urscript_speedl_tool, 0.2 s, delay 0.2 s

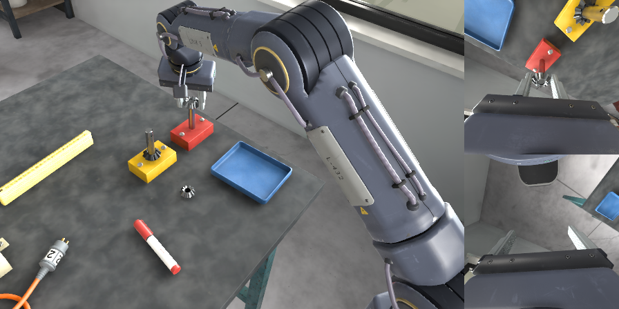R 501 285 500, 0 100 0, -100 0 8, 110. L -64 544 694, 3 97 25, -99 0 12, 39. Camera 1506, 4 71 70, 100 -6 0

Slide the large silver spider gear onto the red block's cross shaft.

speedl(in_tool([0.000, 0.000, 0.000, 0.00, 0.00, 0.00]), a=5) # right
rq_move(0) # right
speedl(in_tool([0.030, 0.000, 0.113, 0.00, 0.00, 0.00]), a=5) # left
rq_move(199) # left
